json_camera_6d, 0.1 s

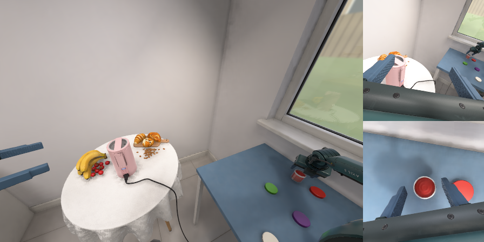R 639 265 640, 30 58 76, 74 36 -57, 70. L -388 97 329, 64 -22 74, 76 34 -55, 110. Base. Camera 1387, 0 -86 -51
{"right": {"position": [0.639, 0.265, 0.640], "rotation": [0.601, -0.731, 0.322, 0.741, 0.359, -0.568], "gripper": 0.070}, "left": {"position": [-0.388, 0.097, 0.329], "rotation": [0.128, -0.913, -0.388, 0.761, 0.342, -0.552], "gripper": 0.110}, "base": [0.000, 0.000, 0.000]}

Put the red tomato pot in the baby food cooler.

{"right": {"position": [0.641, 0.281, 0.651], "rotation": [0.597, -0.736, 0.319, 0.741, 0.354, -0.571], "gripper": 0.030}, "left": {"position": [-0.388, 0.097, 0.329], "rotation": [0.128, -0.913, -0.388, 0.761, 0.342, -0.552], "gripper": 0.110}, "base": [0.000, 0.000, 0.000]}
